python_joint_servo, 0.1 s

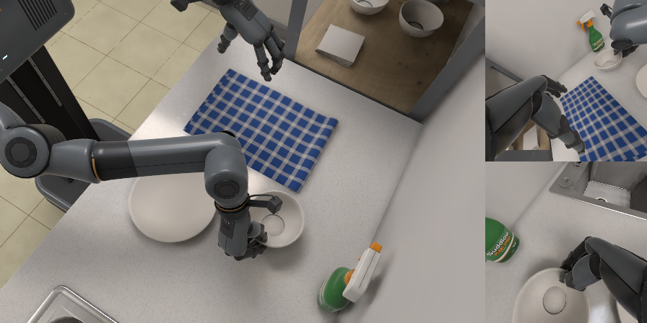R joints 70 16 -46 46 36 -85 138, 789 -105 48, 41 40 -82, 1 -90 -44, 0, tips 16 39 123, 24 52 125, 6 54 124, -13 50 122. L joints 50 53 -27 120 50 -101 53, 582 172 214, 0 0 -100, -100 0 0, 96, tips 17 13 122, 29 -106 123, 6 -107 125, -18 -107 121. Torso joints 656. Camera 836 -314 848, -20 39 -90, 86 51 4
right.servo_j([1.223, 0.276, -0.807, 0.795, 0.632, -1.482, 2.410])
right.gripper.move(0.000)
right.move_thumb(0.016, 0.039, 0.123)
right.move_index(0.024, 0.052, 0.125)
right.move_middle(0.006, 0.054, 0.124)
right.move_ring(-0.013, 0.050, 0.122)
left.servo_j([0.867, 0.917, -0.463, 2.100, 0.870, -1.757, 0.933])
left.gripper.move(0.096)
left.move_thumb(0.017, 0.013, 0.122)
left.move_index(0.029, -0.106, 0.123)
left.move_middle(0.006, -0.107, 0.125)
left.move_ring(-0.018, -0.107, 0.121)
torso.move(0.656)

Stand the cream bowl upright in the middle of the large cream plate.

right.servo_j([1.239, 0.304, -0.818, 0.836, 0.663, -1.507, 2.431])
right.move_thumb(0.020, 0.061, 0.113)
right.move_index(0.023, 0.037, 0.118)
right.move_middle(0.006, 0.047, 0.120)
right.move_ring(-0.013, 0.044, 0.119)
left.servo_j([0.867, 0.917, -0.463, 2.102, 0.870, -1.758, 0.934])
